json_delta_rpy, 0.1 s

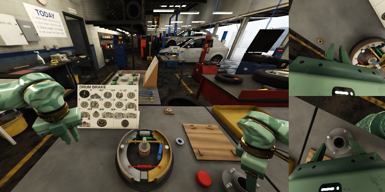R 300 -381 977, -27 -21 -94, -60 80 -1, 74. L 387 272 1069, 1 0 -100, 46 -89 1, 16. Base. Head 0 31. Camera 157 0 1396, 86 0 -51, 0 -100 0

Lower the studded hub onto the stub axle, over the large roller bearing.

{"right": {"position": {"x": -0.8, "y": 1.6, "z": -11.0}, "rotation": {"roll": 0.0, "pitch": 0.3, "yaw": -0.3}}}
